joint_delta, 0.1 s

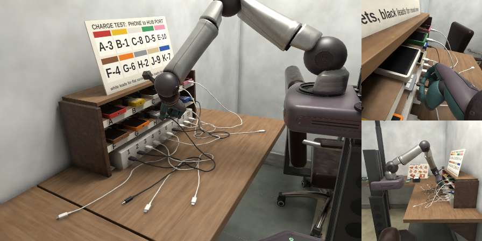R joints 5 61 42 93 94 -82 7, 583 69 103, 48 -10 -87, -20 -98 0, 0, tips 16 37 106, 18 56 109, 7 45 62, -10 43 56, -22 42 51. Torso joints 744. Base. Camera 112 922 479, 40 -84 -37, -91 -41 -5

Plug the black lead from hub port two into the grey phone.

R499505498484497501491500t505522486i505478484m500500500r500500500l500500501 B500500500
